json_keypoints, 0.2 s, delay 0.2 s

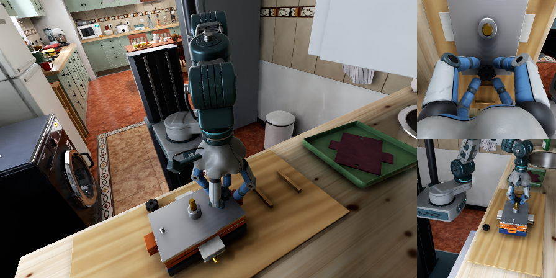R 515 -48 106, 0 0 -100, -72 69 0, 44, tips 0 -32 157, 31 0 158, 0 31 157, -32 0 157. Base. Camera 798 -184 484, -76 31 -58, 45 89 -11
{"arm": {"points": [515.1, -48.1, 225.8, 538.3, -70.3, 105.8, 491.8, -25.9, 105.8], "thumb": [0.0, -31.9, 157.0], "index": [31.5, 0.0, 157.5], "middle": [0.0, 31.4, 157.2], "ring": [-31.6, 0.0, 157.2]}, "base": [0.0, 0.0, 0.000]}

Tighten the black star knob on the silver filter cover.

{"arm": {"points": [515.3, -47.9, 225.2, 534.1, -66.3, 105.2, 496.5, -29.5, 105.2], "thumb": [0.0, -25.0, 157.0], "index": [23.4, 0.0, 157.6], "middle": [0.0, 24.9, 157.2], "ring": [-25.2, 0.0, 157.2]}}
